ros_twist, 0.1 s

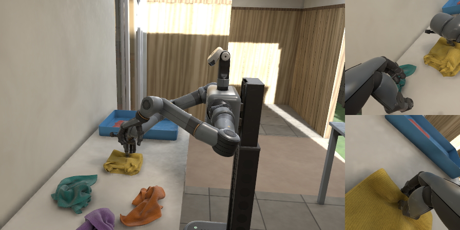R 579 12 818, 0 14 -99, 2 -99 -14, 0, tips 18 45 119, 25 60 124, 6 59 123, -13 57 121. L 474 354 1062, 0 0 -100, -97 26 0, 50, tips 17 -14 124, 27 -80 125, 6 -80 125, -16 -80 121. Base. Camera 186 1628 1605, 8 -95 -30, -100 -9 3

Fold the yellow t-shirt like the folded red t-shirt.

right_twist: {linear: {x: -0.001, y: 0.010, z: 0.000}, angular: {x: 0.00, y: 0.00, z: 0.00}}
right_gripper: {position: 0.000}
right_thumb: {thumb_x: 0.000, thumb_y: 0.013, thumb_z: -0.004}
right_index: {index_x: 0.000, index_y: 0.000, index_z: 0.000}
right_middle: {middle_x: 0.000, middle_y: 0.000, middle_z: 0.000}
right_ring: {ring_x: 0.000, ring_y: 0.000, ring_z: 0.000}
left_twist: {linear: {x: 0.000, y: 0.000, z: 0.000}, angular: {x: 0.00, y: 0.00, z: 0.00}}
left_gripper: {position: 0.050}
left_thumb: {thumb_x: 0.000, thumb_y: 0.000, thumb_z: 0.000}
left_index: {index_x: 0.000, index_y: 0.000, index_z: 0.000}
left_middle: {middle_x: 0.000, middle_y: 0.000, middle_z: 0.000}
left_ring: {ring_x: 0.000, ring_y: 0.000, ring_z: 0.000}
cmd_vel: {linear: {x: 0.000, y: 0.000}, angular: {z: 0.00}}
